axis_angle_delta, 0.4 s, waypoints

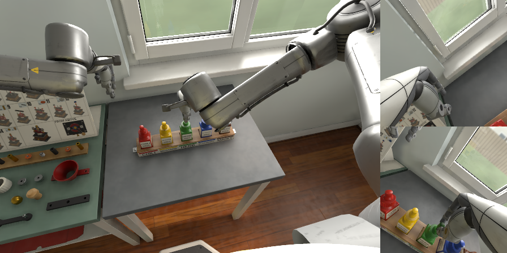R 573 -103 154, 0 0 -100, 100 0 0, 2, tips 16 38 134, 17 62 136, 7 49 67, -12 47 60. L 658 123 251, -1 -1 -100, -100 5 1, 13, tips 15 -30 134, 16 -71 135, 7 -47 80, -11 -43 71. Base. Head -13 51. Camera 130 -17 657, 61 -14 -78, -23 -97 0

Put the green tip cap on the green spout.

right position: 0.0 0.0 -1.3; gripper: 0.1; thumb: 0.0 1.4 -0.4; index: 0.3 -1.5 -0.5; middle: 0.0 0.0 0.0; ring: 0.0 0.0 0.0
left position: 0.0 0.0 0.0; gripper: 1.3; thumb: 0.0 0.0 0.0; index: 0.0 0.0 0.0; middle: 0.0 0.0 0.0; ring: 0.0 0.0 0.0
base: 0.0 0.0 0.0
